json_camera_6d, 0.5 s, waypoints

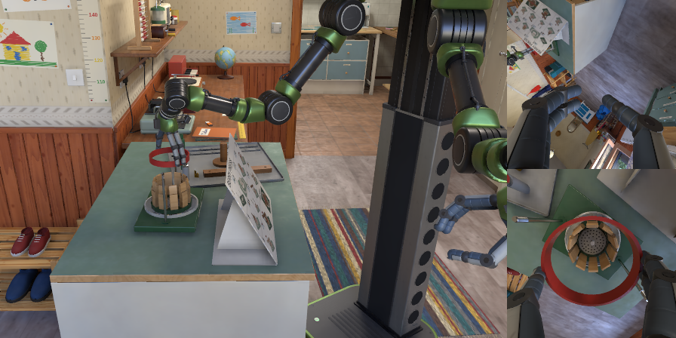R -286 -48 1556, -2 92 40, 64 32 -70, 126, tips 0 -75 145, 12 73 146, -12 73 146. L 323 114 748, -68 44 59, 12 86 -50, 30, tips 0 24 145, 12 -23 147, -12 -23 147. Base. Camera 790, 2 -92 -39
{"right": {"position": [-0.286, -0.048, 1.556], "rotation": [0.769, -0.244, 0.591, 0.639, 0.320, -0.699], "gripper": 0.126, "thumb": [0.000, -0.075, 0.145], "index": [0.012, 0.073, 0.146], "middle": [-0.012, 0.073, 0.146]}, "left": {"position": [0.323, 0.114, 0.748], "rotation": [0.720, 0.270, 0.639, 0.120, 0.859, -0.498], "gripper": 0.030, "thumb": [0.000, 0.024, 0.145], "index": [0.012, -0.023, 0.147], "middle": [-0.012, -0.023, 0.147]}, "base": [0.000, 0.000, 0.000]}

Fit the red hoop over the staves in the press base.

{"right": {"position": [-0.288, 0.007, 1.576], "rotation": [0.759, -0.242, 0.605, 0.651, 0.315, -0.691], "gripper": 0.116, "thumb": [0.000, -0.042, 0.152], "index": [0.012, 0.041, 0.152], "middle": [-0.012, 0.046, 0.152]}, "left": {"position": [0.323, 0.115, 0.748], "rotation": [0.720, 0.269, 0.640, 0.120, 0.860, -0.497], "gripper": 0.030, "thumb": [0.000, 0.024, 0.145], "index": [0.012, -0.023, 0.146], "middle": [-0.012, -0.022, 0.146]}, "base": [0.000, 0.000, 0.000]}
